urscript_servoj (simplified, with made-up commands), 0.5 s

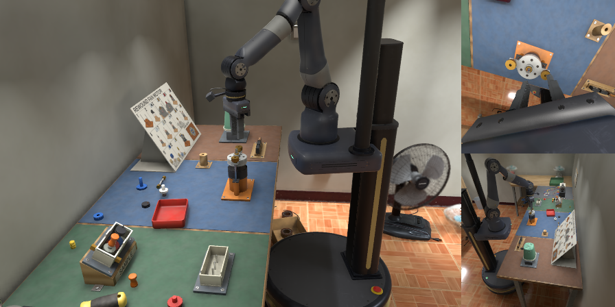R joints -29 20 100 0 59 4, 384 185 207, 0 1 -100, 42 -91 -1, 37. Torso joints 523. Base. Camera 409 1403 668, 0 -92 -40, -100 2 -5
servoj([-0.5133, 0.3519, 1.7538, 0.0066, 1.0316, 0.0760])
rq_move(168)
set_torso([0.523])
set_base([0.000, 0.000, 0.0000])

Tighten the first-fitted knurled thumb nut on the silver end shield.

servoj([-0.4667, 0.3546, 1.8210, 0.0048, 0.9606, -0.3490])
set_base([0.000, 0.000, 0.0001])
